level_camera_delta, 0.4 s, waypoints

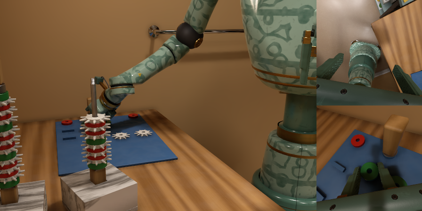R -239 369 1058, -60 71 37, 51 -1 86, 38. L 326 112 557, 0 100 0, -95 0 30, 110. Base. Camera 393, 0 28 96, 100 -1 0

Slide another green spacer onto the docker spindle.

R527403387499472501462 L500500500 B500500500
